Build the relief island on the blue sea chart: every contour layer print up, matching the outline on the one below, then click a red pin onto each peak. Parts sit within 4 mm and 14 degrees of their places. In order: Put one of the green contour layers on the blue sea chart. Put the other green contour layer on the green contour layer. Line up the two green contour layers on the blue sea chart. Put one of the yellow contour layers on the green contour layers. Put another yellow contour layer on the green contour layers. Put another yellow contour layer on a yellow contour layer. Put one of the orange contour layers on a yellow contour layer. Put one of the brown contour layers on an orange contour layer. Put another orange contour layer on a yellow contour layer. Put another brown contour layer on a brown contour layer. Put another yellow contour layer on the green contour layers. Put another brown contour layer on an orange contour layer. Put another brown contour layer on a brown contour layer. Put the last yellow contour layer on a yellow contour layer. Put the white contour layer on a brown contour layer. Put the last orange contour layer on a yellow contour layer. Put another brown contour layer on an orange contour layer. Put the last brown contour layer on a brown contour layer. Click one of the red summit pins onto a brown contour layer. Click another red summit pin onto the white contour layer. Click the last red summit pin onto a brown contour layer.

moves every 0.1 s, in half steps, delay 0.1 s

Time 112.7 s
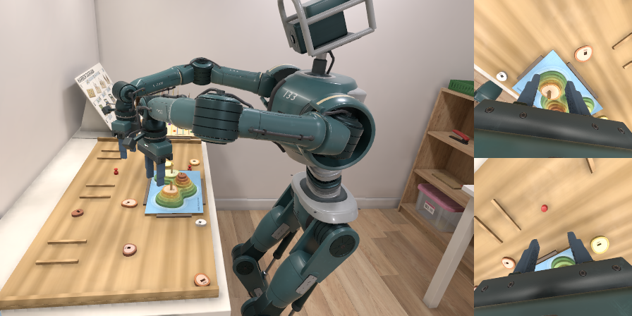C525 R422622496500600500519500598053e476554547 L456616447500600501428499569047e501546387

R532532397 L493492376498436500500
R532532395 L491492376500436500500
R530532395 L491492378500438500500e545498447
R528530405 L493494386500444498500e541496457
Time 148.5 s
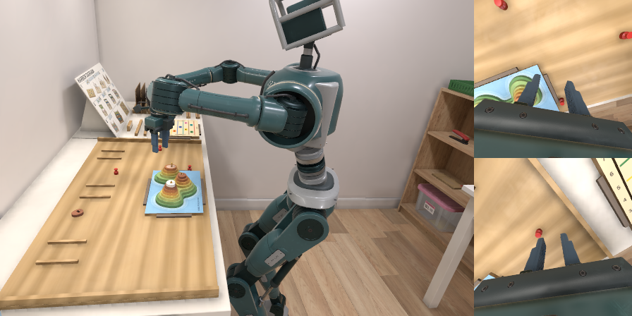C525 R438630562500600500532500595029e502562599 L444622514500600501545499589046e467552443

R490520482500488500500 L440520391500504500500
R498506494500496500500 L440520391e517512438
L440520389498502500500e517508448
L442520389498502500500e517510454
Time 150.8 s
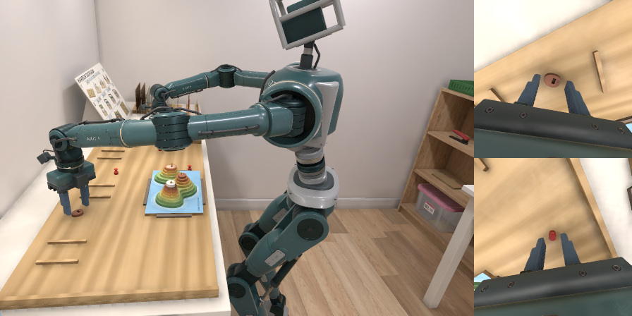C525 R436635557500600499520501598029e500565594 L403638439500600501550500587046e473565419

R500534498502500500500 L500524498
R500516500502500500472 L500512500500502500473
hold
L500502500
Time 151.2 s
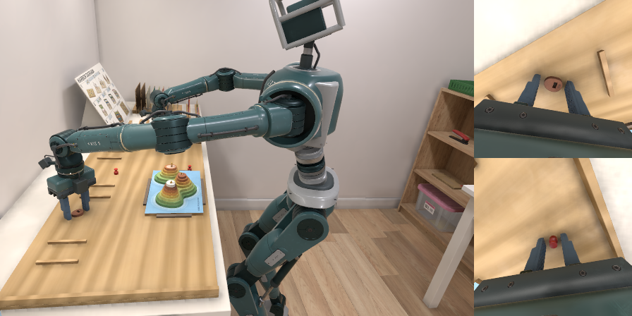C525 R435641557500600500520500598024e499568592 L403641439500600501553499585044e473567420

hold
hold
hold
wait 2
L508488510500504500500
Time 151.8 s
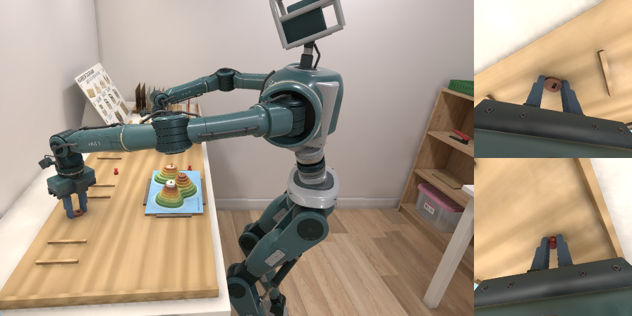C525 R435641557500600500520500598014e499568592 L403641439500600501553500585030e473567420

L521476524500508500500
R500500500 L541470541500516500500
L559472559500522498500e517468466
L572472574500528500500e517470470
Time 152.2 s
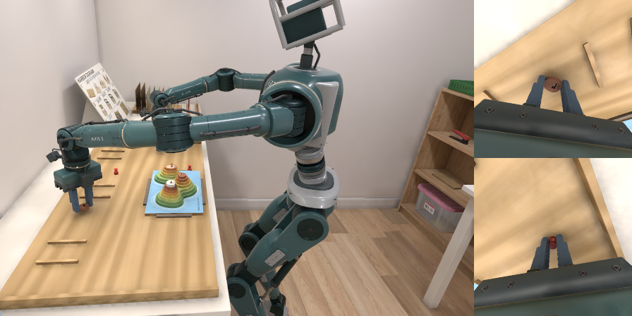C525 R435641557500600500520500598014e499568592 L407638444500600501558500581030e475564415

L580470582500532498500e514476478
L584470586500532498500e508480488
L584470586502532498500e504476496
L584470586502532498500
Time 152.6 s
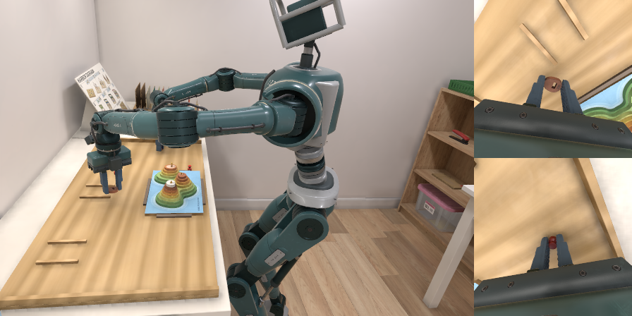C525 R435641557500600500520500598014e499568592 L424631460500600500575500566030e478558410

L584470586500532498500
L582468588500532500500
L584470586500532500500
L578476578500530498500e483480536
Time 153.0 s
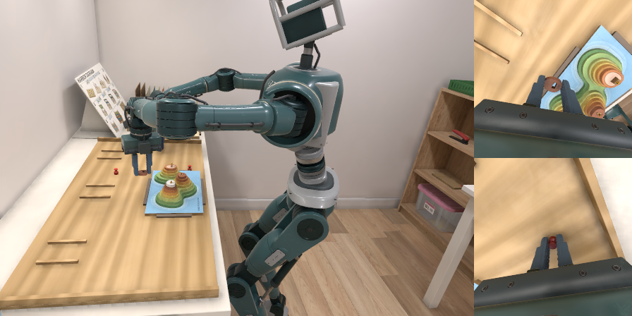C525 R435641557500600500520500598014e499568592 L442625479499600500589500546030e477555413

L568484569500528498500
L551496555500522498500
L537506539502514500500
L518508520502506500500
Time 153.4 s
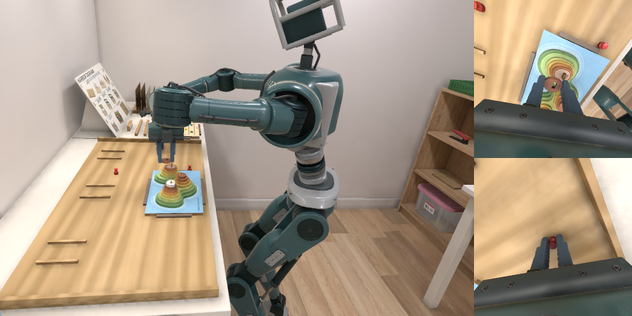C525 R435641557500600500520500598014e499568592 L457621493500600500596500528030e473552421

L506504506
hold
hold
L500508498
L500514498
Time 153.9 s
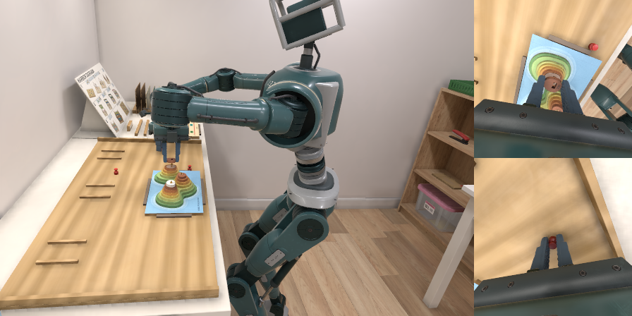C525 R435641557500600500520500598014e499568592 L459622496500600501597500525030e472552422

L498518500
L498514500
L500508500
L500504500
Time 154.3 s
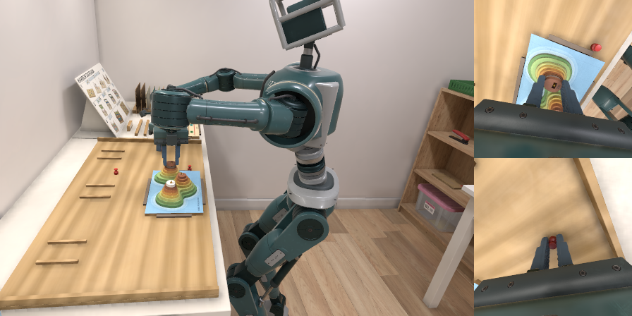C525 R435641557500600500520500598014e499568592 L459625496500600501597500525030e472554422

hold
hold
L500504500
L500510500498500500511
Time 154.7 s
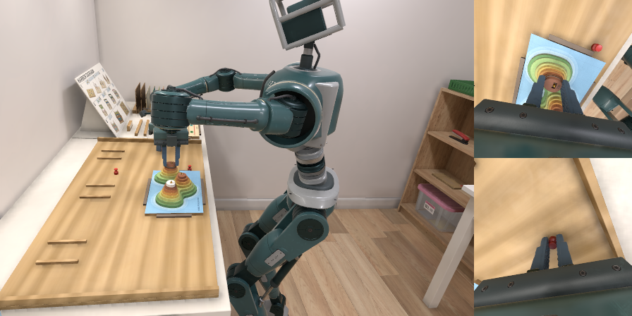C525 R435641557500600500520500598014e499568592 L459626496500600501597500525030e472554422

hold
L500502500500500500500
hold
R500498498 L500498500
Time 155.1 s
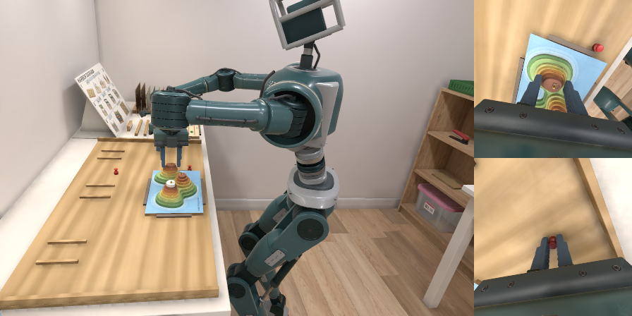C525 R435641557500600500520500598014e499568592 L459627496500600500597500525041e472555423

R506486486 L498482500
R511474470 L492464496500500500487
R521470446 L470460481
R530472421 L441466465500502500500
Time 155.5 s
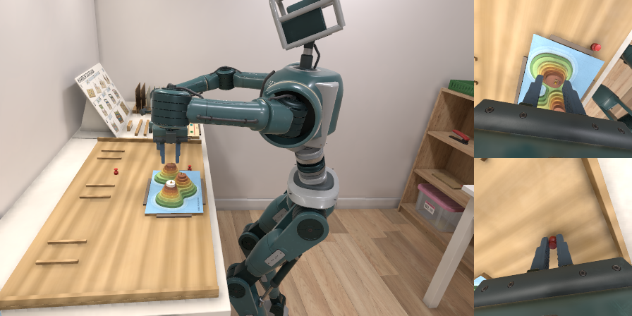C525 R437637552500600500520500598014e499566592 L458622495500600500597500525032e472553422

R536468401 L419474452e510488482
R540466391 L407482444500502500500
R544464389 L401484440500502500500
R544464389 L401486440500502500500
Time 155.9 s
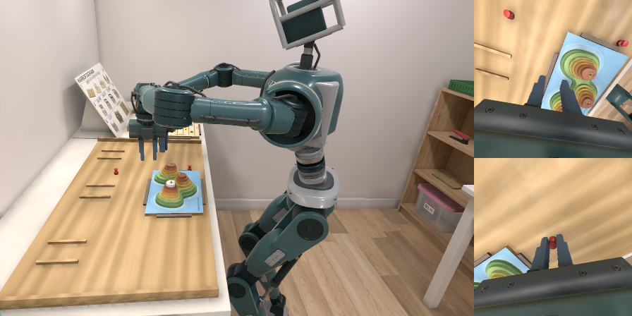C525 R445630531500600500520500598014e497562586 L440617484500600501597500524028e474551418

R541466387e489474438 L409486446
R542466389 L419488454500502502500
R540470397 L437490463
R534476409 L455494475
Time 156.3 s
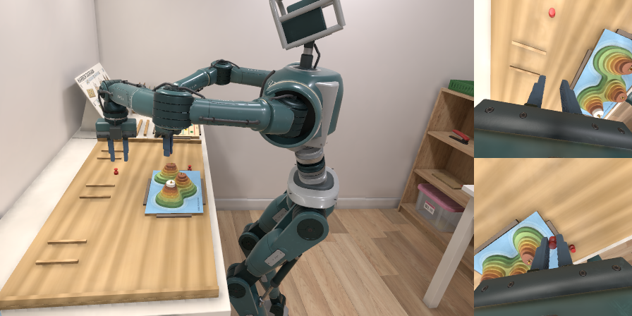C525 R455623507500600500520500598014e494557572 L421614473500600501597499522028e474552419

R526492429 L476498489
R519506452 L492500496
R509508476 L498500500498502500500
L500500500
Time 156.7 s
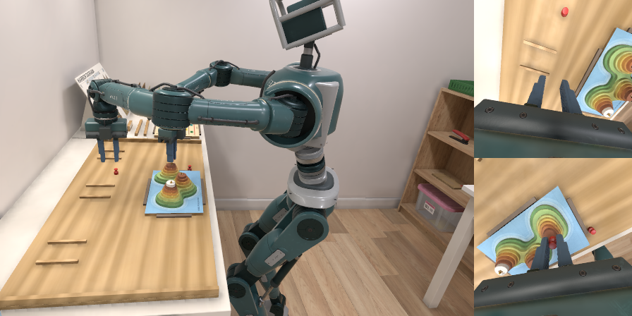C525 R460622494500600500520500598014e493556561 L417613471500600501598500522028e473553421

hold
hold
R500508500
R500514500
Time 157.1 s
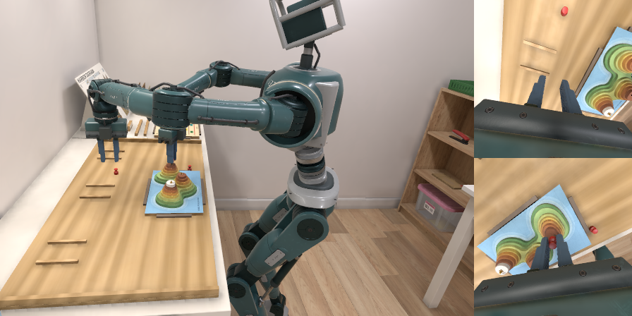C525 R460622493500600500520500598014e493557560 L417613471500600500598500521028e473553421

R500516500
R500518500
R500520500
R500520500
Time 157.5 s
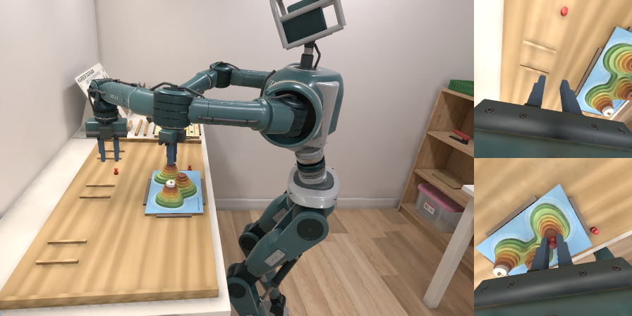C525 R460624494500600500520500598014e493558560 L417613471500600500598500521028e473553421

R500516500
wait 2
R500508500
R500504500500500500510
R500502500 L498500500
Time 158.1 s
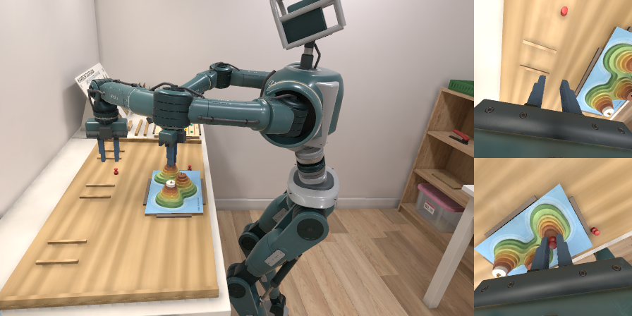C525 R460624494500600500520500598014e493558560 L417613471500600500598500521028e473553421

hold
R500498500
R500496500
R500480500
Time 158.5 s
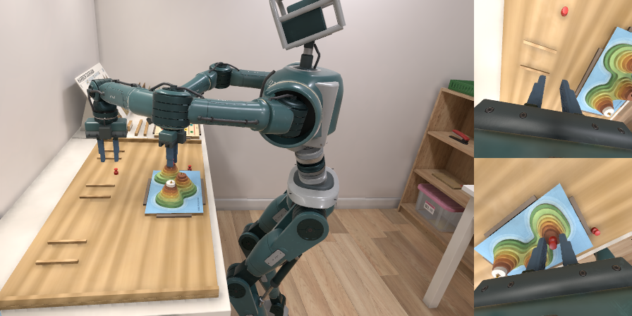C525 R460625493500600500520500598024e493558560 L417613471500600500598500521028e473553421

R496464504 L500502502
R485458526 L496510514
R471464555 L493520530
R456478579 L487532548e483508544
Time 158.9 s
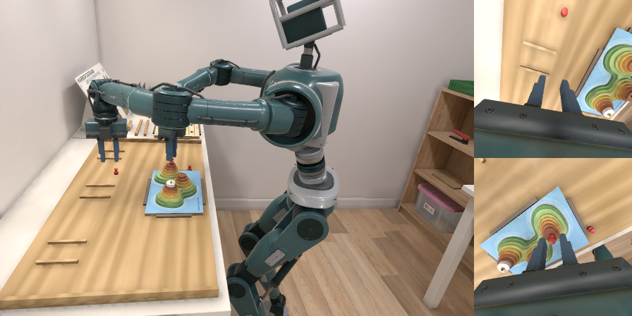C525 R459619496500600500520500598024e493555562 L416614472500600500598500521028e472553422

R448490595 L483540562
R444496603 L482548574
R444496603 L480552580
R446496601 L480550578
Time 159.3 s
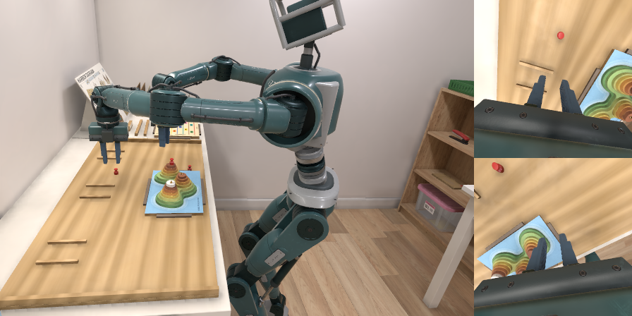C525 R448615515500600500520500598024e494554574 L413622485501600500598499521028e468557434

R446494599 L482546568502498502500
R450496593 L487538548
R456496583 L493532530
R465496563 L496518516
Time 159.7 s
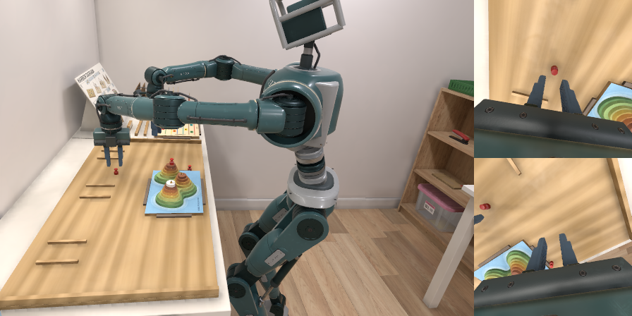C525 R436614536500600500520500598024e496554582 L410632499501600501597499522028e466564451

R475498545
R486498522
L500500498
R500500500
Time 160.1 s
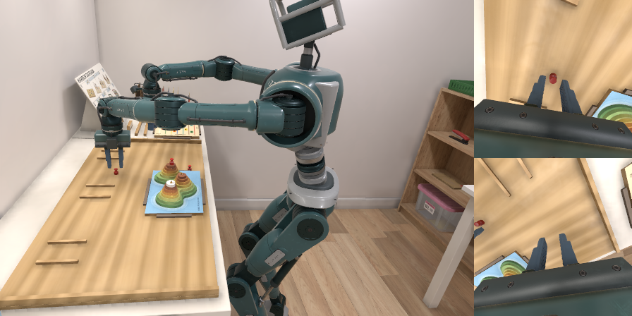C525 R431614546500600500520500598024e496555583 L409635501500600501597500522028e466566453

R500500500
L500504500
L500522500
L500538500
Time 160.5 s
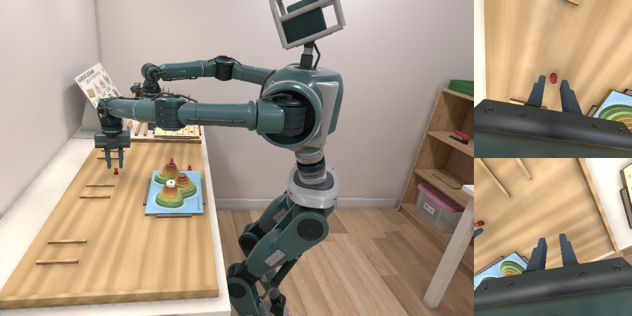C525 R431614546500600500520500598024e496555583 L409635501500600501597500522028e466566453

L500532500
L500514500498500500472
L500504500
L500502500
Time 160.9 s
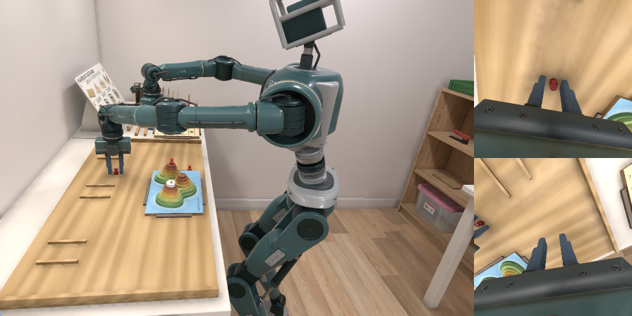C525 R431614546500600500520500598024e496555583 L409641501500600500597500522023e467569455

hold
hold
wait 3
L512486492e499482472
L528472479e499466442
